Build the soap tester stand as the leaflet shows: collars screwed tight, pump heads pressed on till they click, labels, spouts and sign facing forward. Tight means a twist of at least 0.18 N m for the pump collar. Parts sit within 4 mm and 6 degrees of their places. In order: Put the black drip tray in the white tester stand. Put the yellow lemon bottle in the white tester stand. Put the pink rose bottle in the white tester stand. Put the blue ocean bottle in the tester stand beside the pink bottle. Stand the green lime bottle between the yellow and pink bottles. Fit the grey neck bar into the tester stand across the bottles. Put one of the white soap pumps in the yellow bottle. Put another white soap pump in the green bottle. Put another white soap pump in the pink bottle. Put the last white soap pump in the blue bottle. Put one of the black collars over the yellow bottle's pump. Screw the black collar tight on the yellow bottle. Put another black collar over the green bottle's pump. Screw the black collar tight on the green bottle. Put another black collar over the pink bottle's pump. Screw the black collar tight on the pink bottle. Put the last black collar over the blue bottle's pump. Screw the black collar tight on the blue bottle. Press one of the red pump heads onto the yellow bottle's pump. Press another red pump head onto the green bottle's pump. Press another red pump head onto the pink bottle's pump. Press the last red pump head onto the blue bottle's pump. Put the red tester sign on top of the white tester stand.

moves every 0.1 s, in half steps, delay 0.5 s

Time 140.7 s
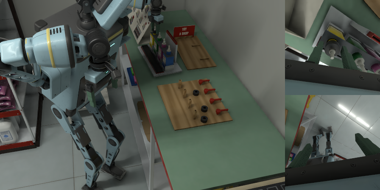C542 R466667436500600499445500417110e390616420 L522737674500600500564500423045e446671663

L500500500502396501500
L500500500502396501500e500500500
L500500500500396500500
L500500500500394500500e498498499
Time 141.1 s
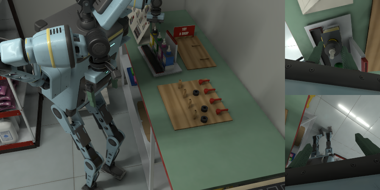C542 R466667436500600499445500417110e390616420 L522737674500600500600500492045e446671663

L500500500502394501500
L500500500502420501500
L500500500500464500500e498504499
L500500500500490500500
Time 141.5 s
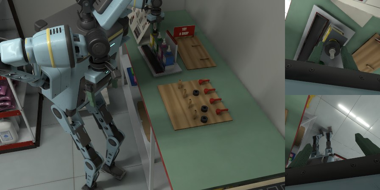C542 R466667436500600499445500417110e390616420 L522737674500600500575500566045e446670663

hold
hold
L500500500500502500460
L500500500500502500460
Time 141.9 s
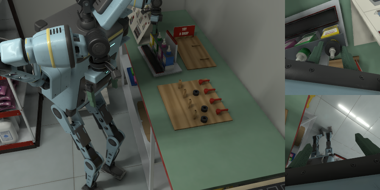C542 R466667436500600499445500417110e390616420 L522737674500600500520500598045e446669663

L500500500500500500460
hold
L500500500500524500500
L500500500500566500500
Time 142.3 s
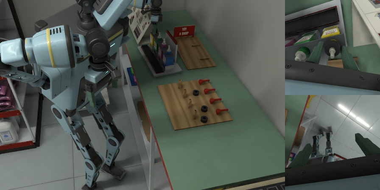C542 R466667436500600499445500417110e390616420 L522737674500600500518500598045e446669663

L499502497498594499500e498506499
L499502497498604499500
L501502498498604499500
L501502498497604501500e499506502
